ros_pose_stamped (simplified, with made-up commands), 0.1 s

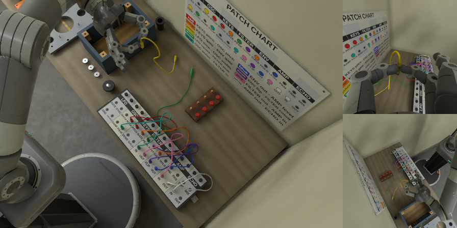R 628 12 350, 10 -95 -31, -99 -11 -1, 3, tips 0 -16 159, 30 94 177, 0 10 161, -30 94 176. Base. Camera 311 -425 1184, 23 22 -95, 66 -75 -2
pose: {position: {x: 0.6276, y: 0.0119, z: 0.3505}, orientation: {x: 0.600, y: -0.541, z: 0.440, w: 0.392}}
gripper: {position: 0.0028}
thumb: {thumb_x: 0.0000, thumb_y: -0.0157, thumb_z: 0.1585}
index: {index_x: 0.0303, index_y: 0.0940, index_z: 0.1768}
middle: {middle_x: 0.0000, middle_y: 0.0104, middle_z: 0.1612}
ring: {ring_x: -0.0303, ring_y: 0.0944, ring_z: 0.1760}
base: {forward: 0.0000, left: 0.0000, turn_left: 0.000}

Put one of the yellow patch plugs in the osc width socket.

pose: {position: {x: 0.5567, y: -0.0010, z: 0.2883}, orientation: {x: 0.599, y: -0.546, z: 0.432, w: 0.397}}
gripper: {position: 0.0000}
thumb: {thumb_x: 0.0000, thumb_y: 0.0033, thumb_z: 0.1445}
index: {index_x: 0.0303, index_y: 0.0950, index_z: 0.1758}
middle: {middle_x: 0.0000, middle_y: -0.0186, middle_z: 0.1392}
ring: {ring_x: -0.0303, ring_y: 0.0946, ring_z: 0.1759}
